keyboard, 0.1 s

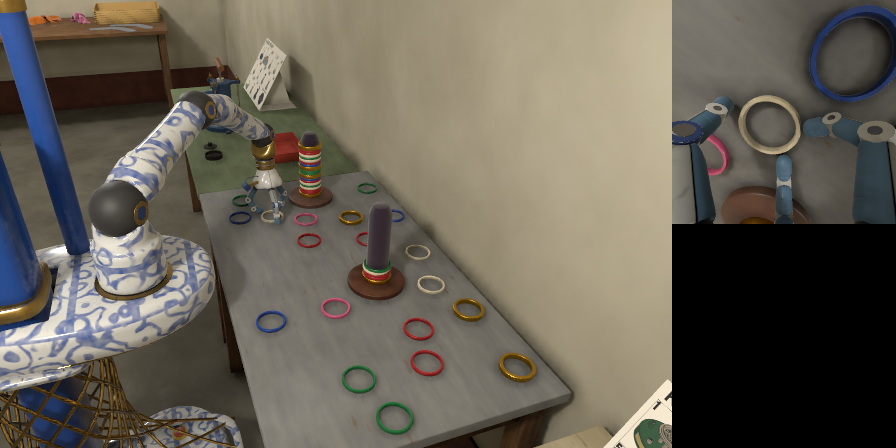R -195 832 1425, 7 99 -16, -39 17 90, 73, tips 0 -70 147, 27 16 133, -27 16 133. Base. Camera 837, 1 52 85, 100 -2 0

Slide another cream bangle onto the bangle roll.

> x4 thumb 0 9 1
